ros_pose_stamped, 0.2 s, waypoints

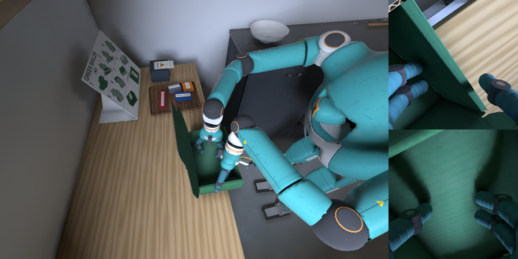R 553 -33 821, 2 15 -99, -95 32 3, 47, tips 0 -32 145, 12 32 147, -12 32 147. L 547 121 872, 27 34 -90, 49 76 43, 59, tips 0 38 146, 12 -42 147, -12 -36 147. Base. Camera 671 352 1508, -8 -60 -80, -99 14 0
right_pose: {position: {x: 0.5530, y: -0.0329, z: 0.8207}, orientation: {x: -0.579, y: 0.812, z: 0.056, w: 0.051}}
right_gripper: {position: 0.0467}
right_thumb: {thumb_x: 0.0000, thumb_y: -0.0320, thumb_z: 0.1452}
right_index: {index_x: 0.0115, index_y: 0.0319, index_z: 0.1465}
right_middle: {middle_x: -0.0115, middle_y: 0.0316, middle_z: 0.1468}
left_pose: {position: {x: 0.5475, y: 0.1212, z: 0.8717}, orientation: {x: 0.281, y: 0.934, z: 0.205, w: 0.084}}
left_gripper: {position: 0.0594}
left_thumb: {thumb_x: 0.0000, thumb_y: 0.0376, thumb_z: 0.1457}
left_index: {index_x: 0.0115, index_y: -0.0417, index_z: 0.1474}
left_middle: {middle_x: -0.0115, middle_y: -0.0361, middle_z: 0.1466}
base: {forward: 0.0000, left: 0.0000, turn_left: 0.000}

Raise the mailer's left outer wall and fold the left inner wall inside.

right_pose: {position: {x: 0.5520, y: -0.0332, z: 0.8042}, orientation: {x: -0.579, y: 0.812, z: 0.060, w: 0.047}}
right_gripper: {position: 0.0581}
right_thumb: {thumb_x: 0.0000, thumb_y: -0.0400, thumb_z: 0.1464}
right_index: {index_x: 0.0115, index_y: 0.0390, index_z: 0.1485}
right_middle: {middle_x: -0.0115, middle_y: 0.0318, middle_z: 0.1468}
left_pose: {position: {x: 0.5491, y: 0.1258, z: 0.8555}, orientation: {x: 0.194, y: 0.962, z: 0.184, w: 0.055}}
left_gripper: {position: 0.0524}
left_thumb: {thumb_x: 0.0000, thumb_y: 0.0335, thumb_z: 0.1457}
left_index: {index_x: 0.0115, index_y: -0.0355, index_z: 0.1468}
left_middle: {middle_x: -0.0115, middle_y: -0.0325, middle_z: 0.1467}
base: {forward: -0.0001, left: 0.0000, turn_left: 0.000}
